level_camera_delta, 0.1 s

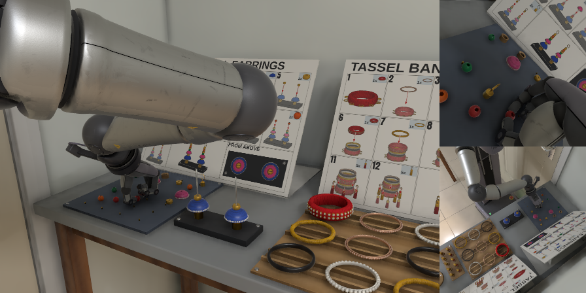R -178 340 741, -12 99 7, 54 0 84, 3, tips 14 27 89, 15 48 91, 6 37 60, -8 34 53. Base. Camera 1143, -1 29 96, 100 3 0

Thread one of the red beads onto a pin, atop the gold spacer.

R500499500500500500498t500503500i500497499m500500497r500500498 B500500500
